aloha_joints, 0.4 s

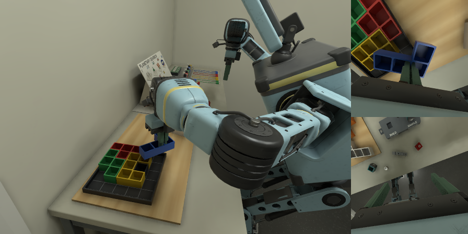R joints 152 43 -81 129 -55 98 -90, 330 -157 1039, 0 0 -100, 0 -100 0, 110. L joints 140 62 -104 112 97 -89 13, 481 321 888, 1 1 -100, -59 -81 -1, 3. Torso joints 321. Base. Camera 297 796 1290, 25 -83 -49, -94 -32 6
[2.439, 1.078, -1.807, 1.949, 1.700, -1.546, 0.222, 0.02, 2.658, 0.757, -1.417, 2.250, -0.954, 1.710, -1.574, 1.00, 0.321, 0.000, 0.000, 0.000]

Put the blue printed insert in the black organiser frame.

[2.446, 1.093, -1.826, 1.898, 1.707, -1.541, 0.809, 0.00, 2.659, 0.757, -1.416, 2.250, -0.953, 1.711, -1.574, 1.00, 0.320, 0.000, 0.000, 0.000]
